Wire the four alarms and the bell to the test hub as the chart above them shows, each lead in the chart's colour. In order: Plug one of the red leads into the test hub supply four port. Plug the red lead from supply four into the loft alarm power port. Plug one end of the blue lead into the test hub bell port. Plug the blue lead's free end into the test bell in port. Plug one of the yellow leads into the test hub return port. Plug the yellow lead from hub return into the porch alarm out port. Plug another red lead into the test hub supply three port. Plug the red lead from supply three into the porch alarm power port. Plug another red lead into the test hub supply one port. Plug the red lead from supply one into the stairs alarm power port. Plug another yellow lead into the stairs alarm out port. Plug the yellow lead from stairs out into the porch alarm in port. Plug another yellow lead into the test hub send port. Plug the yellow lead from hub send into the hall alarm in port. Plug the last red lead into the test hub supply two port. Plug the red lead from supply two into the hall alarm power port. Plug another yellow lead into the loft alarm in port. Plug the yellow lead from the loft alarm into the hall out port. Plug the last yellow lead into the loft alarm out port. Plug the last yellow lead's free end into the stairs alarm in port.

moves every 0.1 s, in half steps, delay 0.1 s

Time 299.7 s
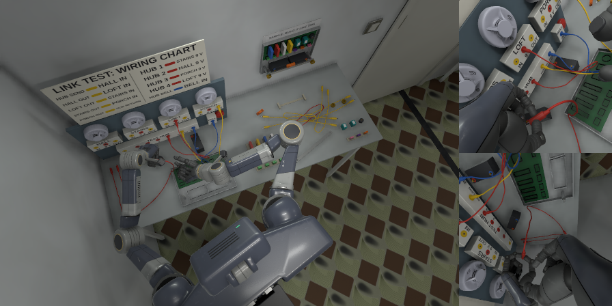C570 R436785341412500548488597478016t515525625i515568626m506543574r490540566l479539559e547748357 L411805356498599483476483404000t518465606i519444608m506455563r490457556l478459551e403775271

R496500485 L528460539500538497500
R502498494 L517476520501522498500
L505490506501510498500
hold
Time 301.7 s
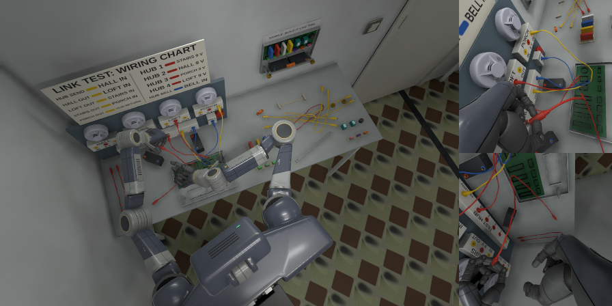C570 R435785338412500548487597478016t515525625i515568626m506543574r490540566l479539559e545749357 L416797364496598483452483414000t518465606i519444608m506455563r490457556l478459551e409767279

R498500499
R494506505499506502500
R485514514499514502500
R471524528500522503500 Lt501488494i503512492
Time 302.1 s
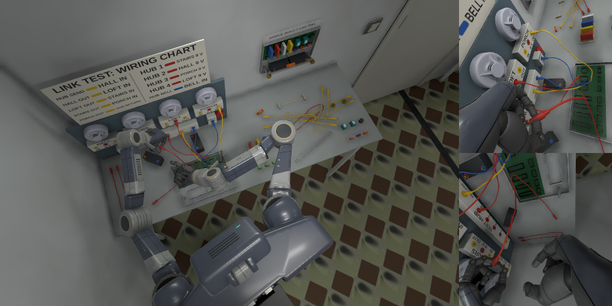C570 R434786339413500550487596477016t515525625i515568626m506543574r490540566l479539559e544750357 L416797364496598483452483414000t518465606i519444608m506455563r490457556l478459551e409767279

R461530538499530504500
R460534543499532504500
R465532544499528504500
R480524543499520504500
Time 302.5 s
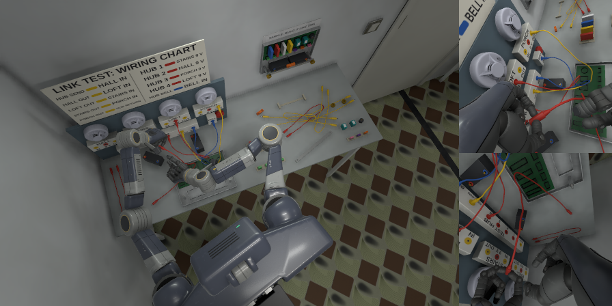C570 R427792348425498566480596480016t515525625i515568626m506543574r490540566l479539559e532758357 L416798364496598483452483414000t518465606i519444608m506455563r490457556l478459551e409767279

R496514542500510503500
R498506533
R495502524
R490498513
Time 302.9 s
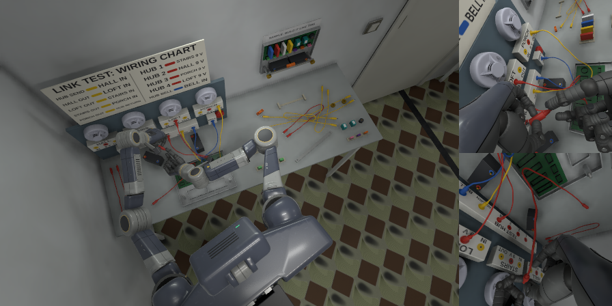C570 R424796357432496573476595482016t515525625i515568626m506543574r490540566l479539559e530761357 L416797364496598483452483414000t518465606i519444608m506455563r490457556l478459551e409767279

R489496504
hold
R500498497
hold
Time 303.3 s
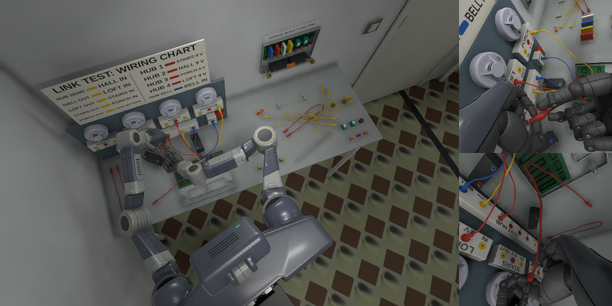C570 R422796360432496573476595482016t515525625i515568626m506543574r490540566l479539559e529761357 L416798364496598483452483414000t518465606i519444608m506455563r490457556l478459551e409767279

hold
Rt500506500i500495500
R503498500
Rt500506500i500495500
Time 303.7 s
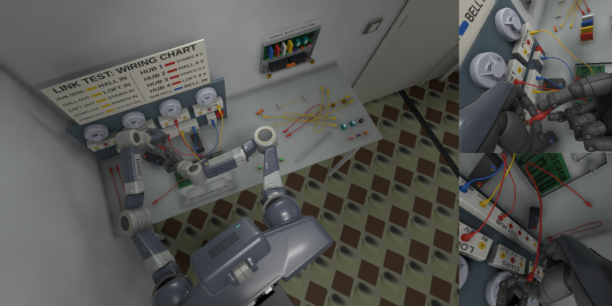C570 R423796360432496573476595482010t515529625i515565626m506543574r490540566l479539559e530761357 L416797364496598483452483414000t518465606i519444608m506455563r490457556l478459551e409767279

Rt500505500i500494500
Rt500505500i500494500
Rt500505500i500494500
Rt500505500i501494500
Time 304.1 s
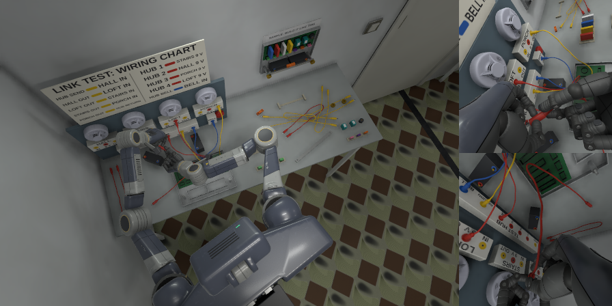C570 R423796360432496573476595482002t515534625i516559626m506543574r490540566l479539559e530761357 L416797364496598483452483414000t518465606i519444608m506455563r490457556l478459551e409767279

Rt500505500i501494500
Rt500505500i500498500
Rt500503499i500495499
Rt501509497i502489497m500500498r500500498l500500499
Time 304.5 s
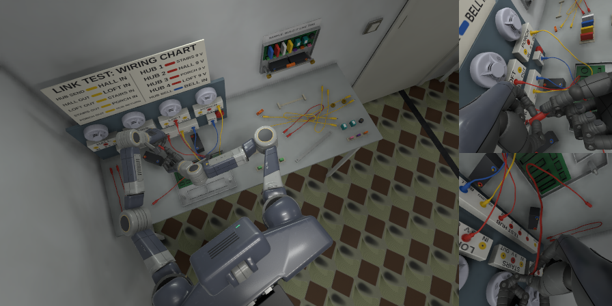C570 R423796360432496573476595482000t515538625i516556627m506543574r490540566l479539559e530761357 L416797364496598483452483414000t518465606i519444608m506455563r490457556l478459551e409767279

Rt501510497i502488496m500500497r500500497l501500497
Rm500500497
Ri502489496m500500497r500500497l501501497 Lt501491496i502510494
Rm500500497r500500497l500500498 Lt500497499i500504498
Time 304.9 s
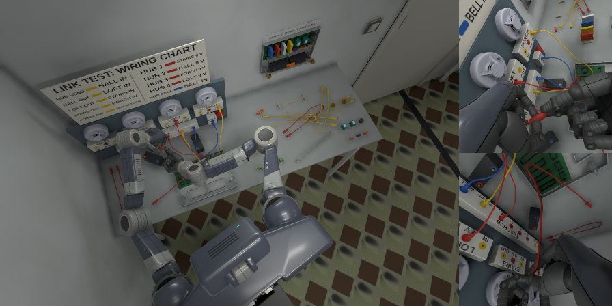C570 R423796360432496573476595482000t515538625i516555626m506543571r490540563l479539557e530761357 L416797364496598483452483414000t518465606i519444608m506455563r490457556l478459551e409767279

Rt501510497m500500497l500500498 Lt500501500i500499500
Rm500500497r500500497l500500498 Lt500502500i500498500
Ri501488496m500500497l500501498 Lt500504501i499497500
Lt500505501i499496500
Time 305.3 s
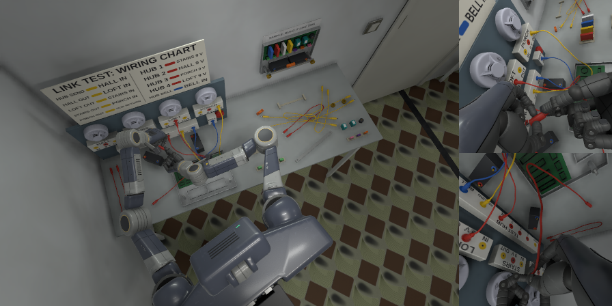C570 R423796360432496573476595482000t515539625i517555626m506543566r491540559l479540554e530761357 L416797364496598483452483414004t518467606i518442608m506455563r490457556l478459551e409767279

Rm500501498r499501498l500501498 Lt500508500i499490499m500501505r500502504l500500503
Lt499505499m500501506r500501504l500501503
Lt499502499i499495500m500500506r500502507l501502506
Rm500501499r500501499l500501499 Lm500500506
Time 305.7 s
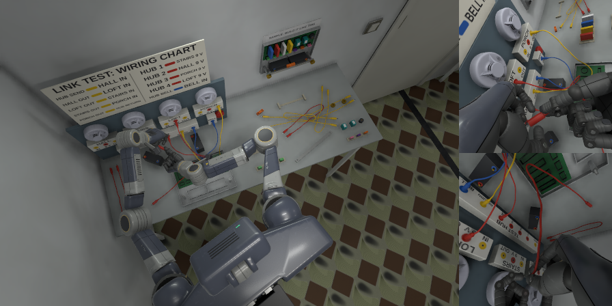C570 R423796360432496573476595482000t515539625i516554626m506544565r490541558l478541552e530761357 L416797364496598483452483414015t517474606i517433607m506456568r490459560l478460555e409767279

Lt500499500m500500506r500500504l500500503
L497494498r500500502l500500502
L492486501r500500502l500500502
L484472505
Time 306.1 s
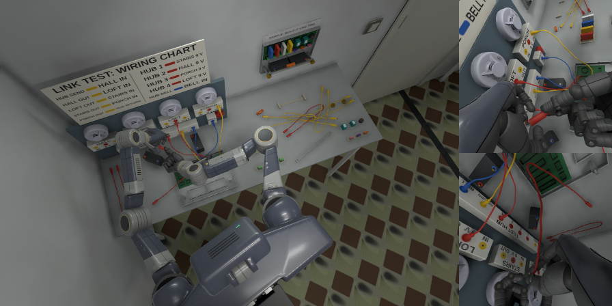C570 R423796360432496573476595482000t515539625i516554626m506545564r490542557l478542551e530761357 L415797364496598483453483414014t517473606i517433608m506456574r490459564l478460558e409766279

L476460505500498500500
L473462492502488501500r500500501
L470478473503478502500
L470502453505468504500
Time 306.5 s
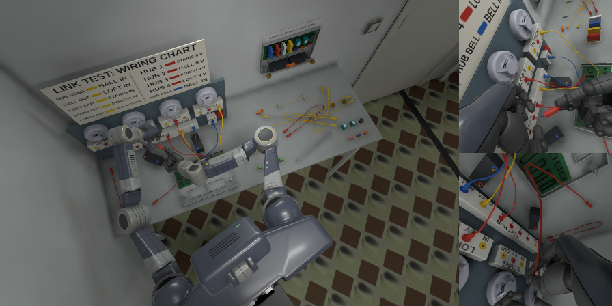C570 R423796360432496573476595482000t515539625i516554626m506545564r490542557l478542551e530761357 L409789363496599483460483410014t517473606i517433608m506456574r490459566l478461559e407762278

L475524439506462502500e442562434
R500494497501498498500 L477536430506456502500
R502482504501490496500 L476546422506450502500
R503470512499484494500 L477556418508446503500
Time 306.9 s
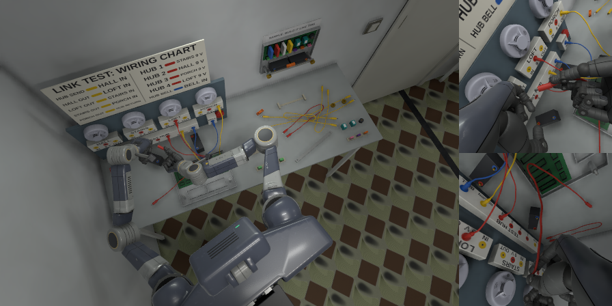C570 R422795360429497571478596482000t515539625i516554626m506545564r490542557l478542551e531759357 L403797349499599488493488401014t517473606i517433608m506456574r490459566l478461559e395778260

R505466514500482493500 L480564423508450503500
R504470511500484493500 L483572432506456502500
R502482504500490497500 L484582441503460502500e510568433
L485588444503462502500e519566434
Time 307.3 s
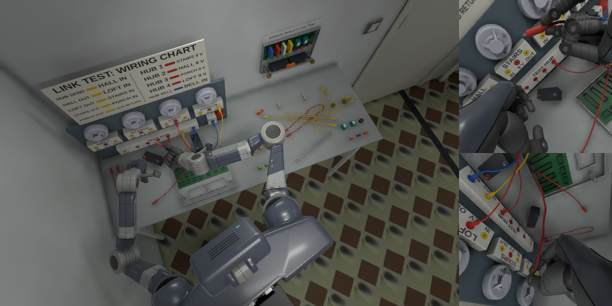C570 R423789362422501562484597480000t515539625i516554626m506545564r490542557l478542551e536751357 L398813334501600493529493404014t517473606i517433608m506456574r490459566l478461559e395795243

R500500500 L483590445503464502500e531568436
L485590446503466502500e539566437
L485590446506466502500e548564439
L487588448506466502500
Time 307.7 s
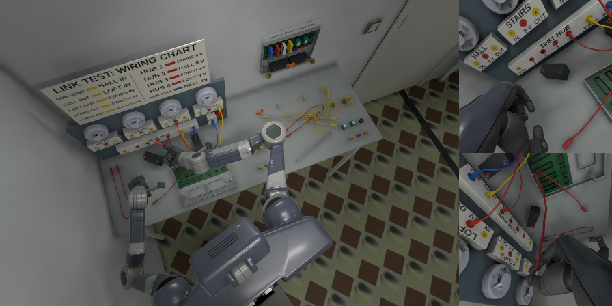C570 R422789363422500562484597480000t515539625i516554626m506545564r490542557l478542551e536751357 L395831324501600497551497414014t517473606i517433608m506456574r490459566l478461559e401807231

L489586454503470502500
L492582464500476503500
L495576476500486503500
L497564488502494501500e530516483
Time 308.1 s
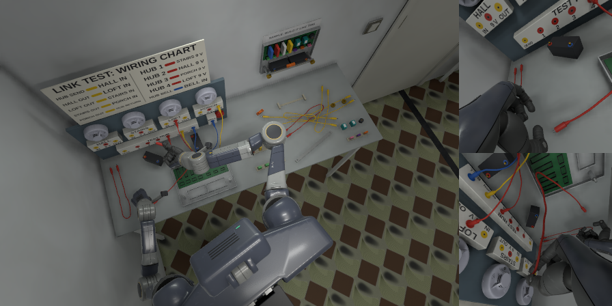C570 R423789363422500562484597480000t515539625i516554626m506545564r490542557l478542551e536751357 L392852314500600500568500427014t517473606i517433608m506456574r490459566l478461559e417821219

L499544494
L501524498
L503510500
hold
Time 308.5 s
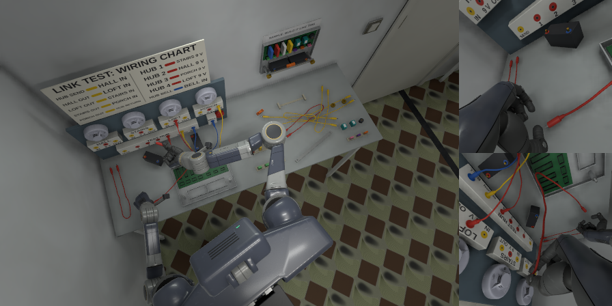C570 R422789363422500562484597480000t515539625i516554626m506545564r490542557l478542551e536751357 L392859314500600500569500427014t517473606i517433608m506456574r490459566l478461559e420822217

hold
hold
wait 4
L502506501
L505516504
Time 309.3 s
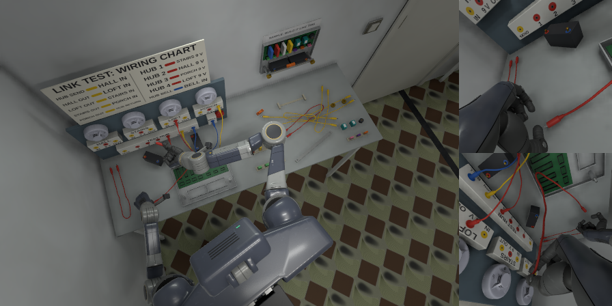C570 R422789363422500562484597480000t515539625i516554626m506545564r490542557l478542551e536751357 L392859314500600500569500427014t517473606i517433608m506456574r490459566l478461559e420822217

L509528504
L509538504500498500500
L508538503
L504534501500500500500
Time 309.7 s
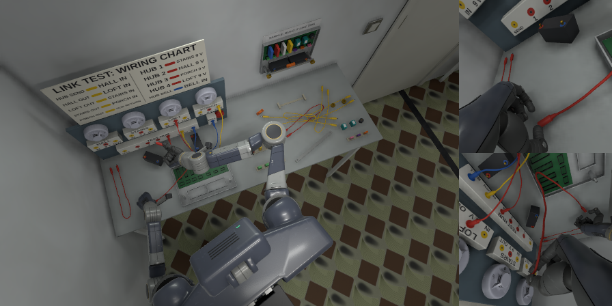C570 R422789363422500562484597480000t515539625i516554626m506545564r490542557l478542551e536751357 L393866316500600500569500428014t517473606i517433608m506456574r490459566l478461559e421823218

L503524500
L502514497
L502506497
hold
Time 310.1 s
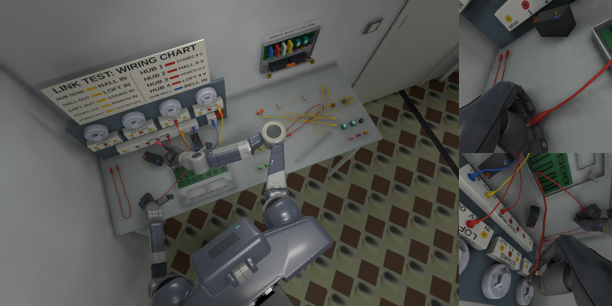C570 R422789363422500562484597480000t515539625i516554626m506545564r490542557l478542551e536751357 L393871316500600500569500428014t517473606i517433608m506456574r490459566l478461559e423824218

hold
Lt500496500i500504500
Lt501495500i501505500
Li501505500
Lt500497500i501505500
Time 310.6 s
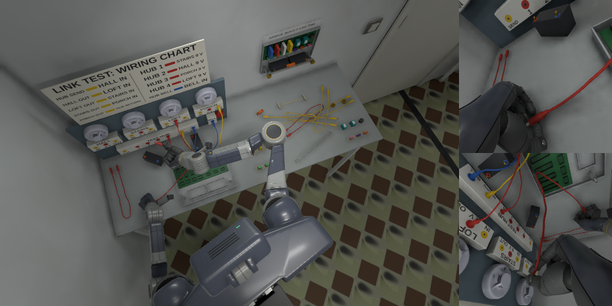C570 R422789363422500562484597480000t515539625i516554626m506545564r490542557l478542551e536751357 L393871316500600500569500428007t518469606i518437608m507456574r490459566l478461559e423824218

Li501505500
Li500505500
Lt500498500i500505500
Lt500497500i500505500
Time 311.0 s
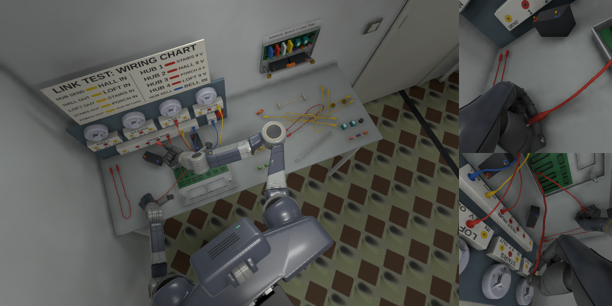C570 R422789363422500562484597480000t515539625i516554626m506545564r490542557l478542551e536751357 L393871316500600500569500428003t517467606i518443608m507456574r490459566l478461559e423824218

Lt500496500i500501500
Lt501497498i501504497m500500499r500500499
Lt501492495i502509494m500500497r500500497l501500497
Lt502488492i503513491
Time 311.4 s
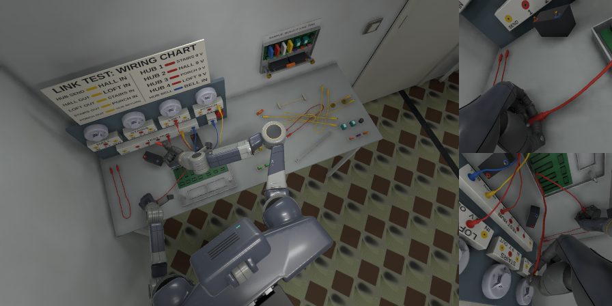C570 R423789363422500562484597480000t515539625i516554626m506545564r490542557l478542551e536751357 L393871316500600500569500428001t518466607i519444608m507456574r490459566l478461559e423824218

L501498498t501488493m500500497r500500497
L501494498t501486493i503514492m500500497r500500497l501500498
L501486498m500500497l500500498
L503470500m500500497r500500497l500500498e482492504
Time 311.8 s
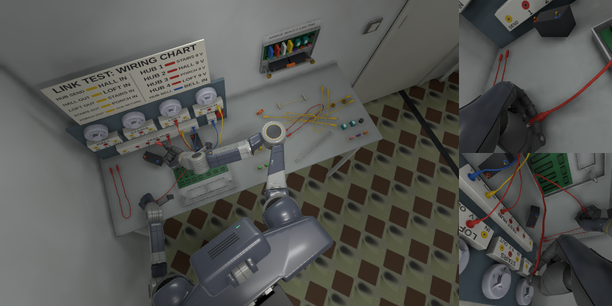C570 R422789363422500562484597480000t515539625i516554626m506545564r490542557l478542551e536751357 L393870316500600500569500428001t518466607i519444608m507456569r490459562l479461556e423824218

R504498498 L506454502m500500497r500500497l500500498
R510498503 L506438505
R518498509 L507424508m500500497r500499497l500499498
R528498516 L504410508
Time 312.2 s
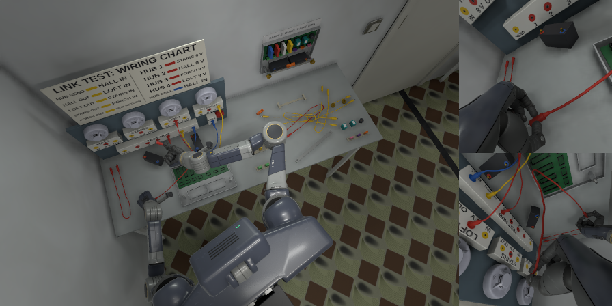C570 R424789364422500562484597480000t515539625i516554626m506545564r490542557l478542551e538751357 L394857317500600500569500428001t518466607i518445609m507456566r490459558l479460553e418821220

R534498521 L504400508e450468530
R533498520 L502394507m500499498r499499499l500499499e445462534
R525498514 L498394506e448458539
L498394506e452454544
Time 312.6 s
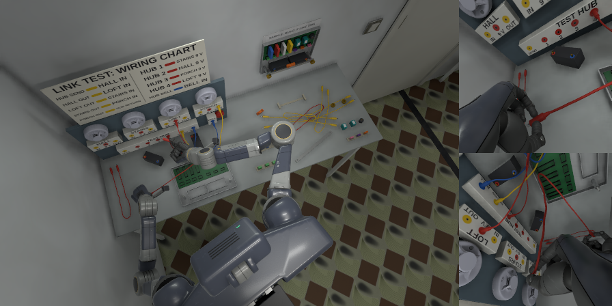C570 R430789368422500562484597480000t515539625i516554626m506545564r490542557l478542551e545751357 L395837319500600500569500428001t518466607i518445609m507455563r490458557l478459552e410816225

R503500500 L498394506r500499499l500499499e453450547
L498398509498504499500e457446548
L499406512498510499500e462444544
L496424522496526499500
